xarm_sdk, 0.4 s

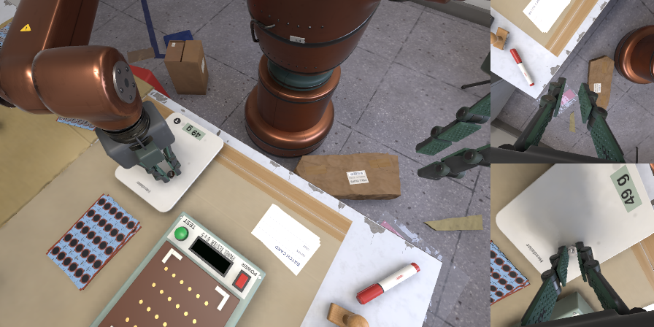R 772 33 781, 0 0 -100, -94 33 0, 17. L 574 419 965, 0 -5 -100, -92 -38 2, 26. Camera 830 291 1247, -33 -25 -91, -57 82 -2
right.set_servo_cartesian([772.2, 32.6, 781.5, 179.9, -0.2, -109.2])
right.set_gripper_position(104)
left.set_servo_cartesian([574.5, 419.1, 965.4, 178.7, -2.7, -67.4])
left.set_gripper_position(162)

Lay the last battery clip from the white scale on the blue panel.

right.set_servo_cartesian([770.6, 27.1, 794.2, 180.1, 0.2, -108.2])
right.set_gripper_position(86)
left.set_servo_cartesian([574.6, 419.0, 965.6, 178.7, -2.7, -67.4])
